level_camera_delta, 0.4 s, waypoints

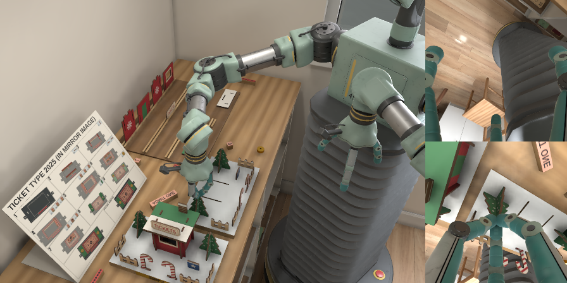R -42 929 799, 1 100 1, 35 -1 94, 0, tips 0 -7 147, 7 4 147, -7 4 147. L 347 737 733, 0 100 0, -65 0 76, 142, tips 0 82 147, 71 -41 147, -71 -41 147. Base. Camera 1053, 0 67 74, 100 0 0

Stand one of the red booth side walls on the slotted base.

R501489500500500500521t500488500i509505500m490505500 L500500500500500500500 B500500500
